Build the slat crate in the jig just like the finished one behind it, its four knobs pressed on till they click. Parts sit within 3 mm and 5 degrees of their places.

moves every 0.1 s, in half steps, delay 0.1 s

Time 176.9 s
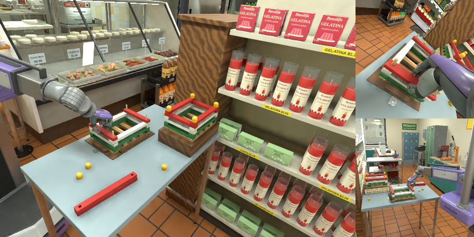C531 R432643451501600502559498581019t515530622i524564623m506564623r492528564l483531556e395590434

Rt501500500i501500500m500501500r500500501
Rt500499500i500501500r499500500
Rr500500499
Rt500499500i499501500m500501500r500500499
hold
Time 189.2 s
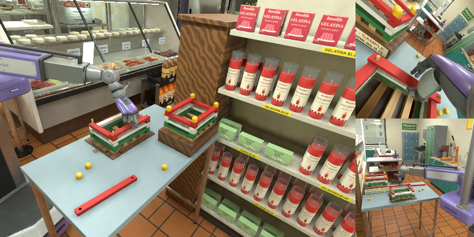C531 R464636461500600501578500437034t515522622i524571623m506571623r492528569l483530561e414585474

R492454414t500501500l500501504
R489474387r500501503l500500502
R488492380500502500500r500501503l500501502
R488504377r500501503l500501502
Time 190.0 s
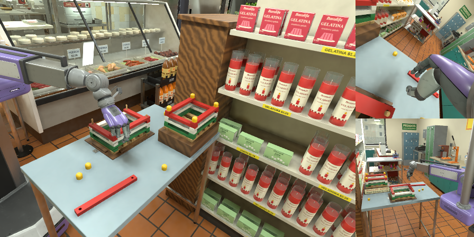C531 R461631422500600501577501436033t515523622i524572623m506571623r491531578l482532570e412580444

R487520379498504499500
R488524380
R489534383500504500500
R491548396497504501500
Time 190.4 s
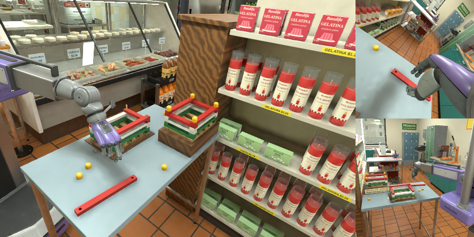C531 R459636399501600501575500434033t515523622i524572623m506571623r491531578l482532570e412583425

R490560409
R493562440498502499500
R495558465500502500500
R496536486
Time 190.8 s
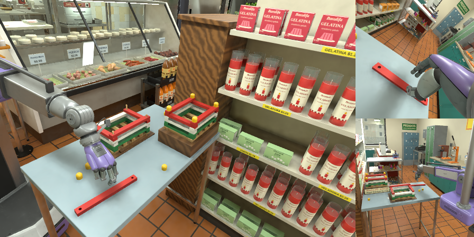C531 R458648383500600500574500433033t515523622i524572623m506571623r491531578l482532570e412595410

R498516496
hold
hold
hold
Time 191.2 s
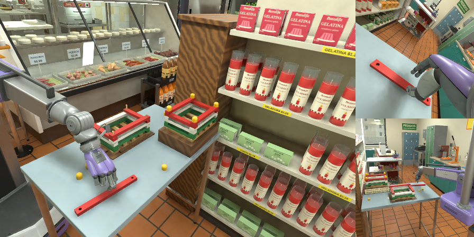C531 R458651382500600500574500433033t515523622i524572623m506571623r491531578l482532570e412597409

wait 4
R497516501500502500500
R498536499498504499500
R498550499
R498548499
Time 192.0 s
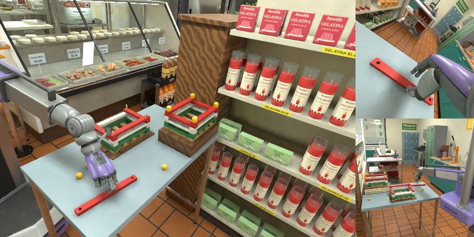C531 R458655382500600500573500431033t515523622i524572623m506571623r491531578l482532570e412599410

R498538499501502498500
R497530501
R498516499
hold
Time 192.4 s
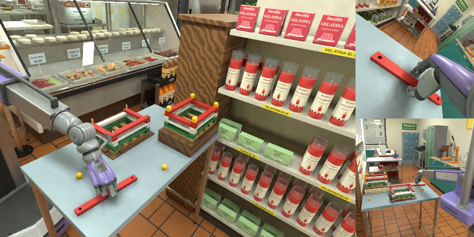C531 R458662382501600500572499431033t515523622i524572623m506571623r491531578l482532570e413606410

hold
hold
R497498501t500503500i500497500m500498500
Rt500506500i500494500m500495500
Rt500506500i500494500m500495500
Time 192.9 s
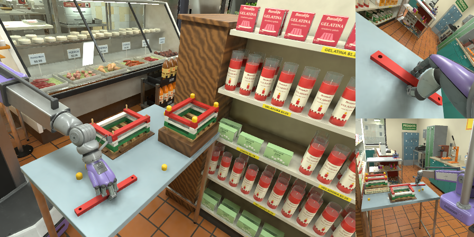C531 R458663382501600500572499431030t515524622i524570623m506570623r491531578l482532570e413607410

Rt500506500i500493500m500495500
Rt500505500i500493499m500495500
Rt500500499i500499500m500494500
Rt501506498i499497500m500498499
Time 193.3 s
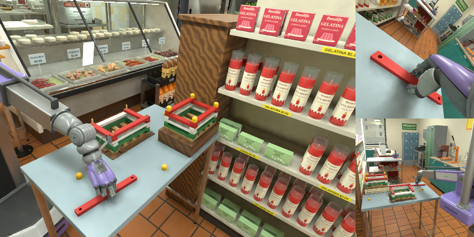C531 R458663382501600500572499431021t515528623i524564623m506565623r491531578l482532570e413607410

Rt501514496i499494499m500496498r500499496l501500498
Rt502520493i499491498m500494496l501499496
Rm499492497r500499496l502499496
R498492499t502519494i499490498m499491497r500499496l502499496
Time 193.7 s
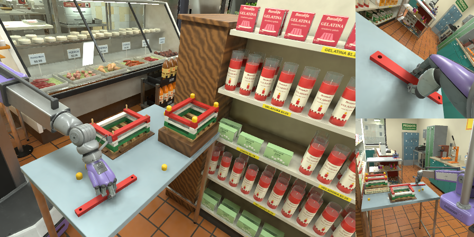C531 R458663382501600500572499431019t515530622i524564623m507565623r492530576l483531567e413607410

R497470501t502518494r500499496l501499496
R496440502r500499496l501499496
R497408510500498500500r500499496l501500496
R492390521r500499496
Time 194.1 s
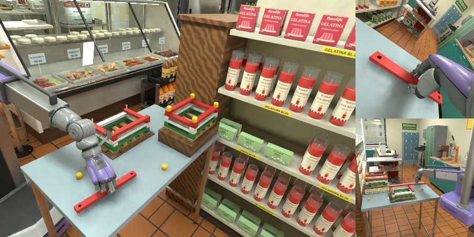C531 R458656383501600500572499431019t515530622i524563623m506564623r492529572l484530562e412603410

R489388542500496500500r500499496l500500498
R483398562500496500500r500499496l500500498
R479414585500496500500
R475432599500496500500r500500496l500501499
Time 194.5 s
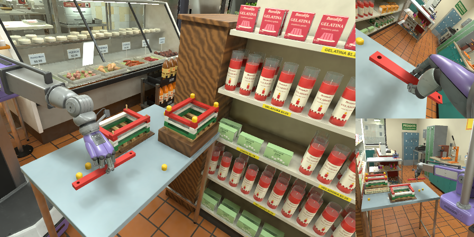C531 R456636391501600500574499433019t515530622i524563623m506564623r492528568l484530558e410586416

R474454610
R472468613500496500500
R470478619
R469480618502496501500
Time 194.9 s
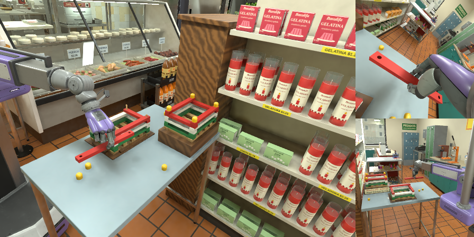C531 R451628412501600499575499434019t515530622i524563623m506564623r492528565l483531557e404578433

R470482619502496501500
R470484619
R470484619502496501500
R471484617502496501500
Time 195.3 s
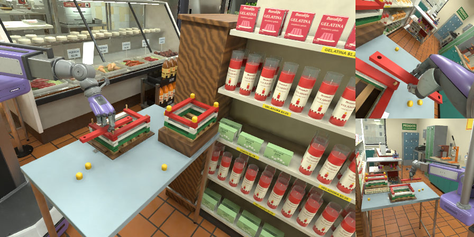C531 R445625435501600499576499436019t515530622i524563623m506564623r492528565l483531557e397575452

R470484619500496500500
R470484619500496500500
R470486619502496501500t504518494r500501498
R470490619502496501500
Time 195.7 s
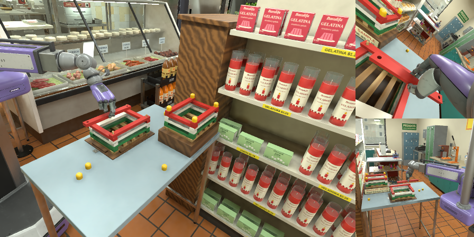C531 R440622458501600499578499438019t515530622i524563623m506564623r492528565l483531557e391573470

R473498611502496501500
R474506601502496501500
R479520576502496501500
R486530548
